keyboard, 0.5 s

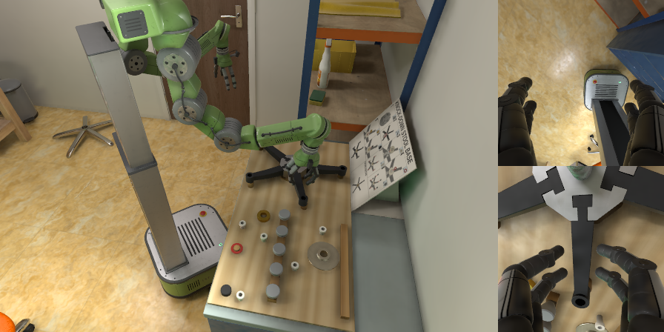R 180 914 868, -14 99 -2, 98 14 10, 43, tips 18 -30 146, 18 29 146, -18 28 146, -18 -28 146. L -141 828 1490, 0 100 0, 48 0 -88, 126, tips 18 74 147, 18 -74 147, -18 -74 147, -18 74 147. Base. Camera 991, -1 70 72, 100 2 0

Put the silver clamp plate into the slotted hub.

R> d22 r14 s129 i1 q20 l3 z21 thumb 0 -2 0 index 0 3 0 middle 0 3 0 ring 0 -3 0
